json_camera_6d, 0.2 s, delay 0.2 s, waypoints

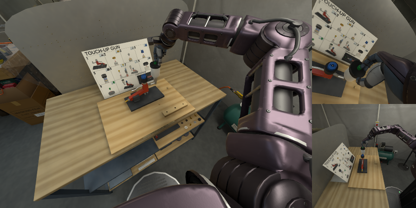R 10 -215 526, -6 62 78, -28 -76 59, 27, tips 12 19 104, 19 59 105, 6 59 105, -8 34 55, -18 33 50. Base. Camera 1381, 0 -64 -77
{"arm": {"position": [0.010, -0.215, 0.526], "rotation": [-0.959, 0.178, -0.221, -0.277, -0.762, 0.586], "gripper": 0.027, "thumb": [0.012, 0.019, 0.104], "index": [0.019, 0.059, 0.105], "middle": [0.006, 0.059, 0.105], "ring": [-0.008, 0.034, 0.055], "little": [-0.018, 0.033, 0.050]}, "base": [0.000, 0.000, 0.000]}

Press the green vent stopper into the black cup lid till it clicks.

{"arm": {"position": [0.012, -0.223, 0.506], "rotation": [-0.959, 0.185, -0.214, -0.279, -0.735, 0.617], "gripper": 0.081, "thumb": [0.012, -0.008, 0.104], "index": [0.022, 0.095, 0.101], "middle": [0.006, 0.087, 0.105], "ring": [-0.009, 0.034, 0.054], "little": [-0.018, 0.033, 0.050]}, "base": [0.000, 0.000, 0.000]}
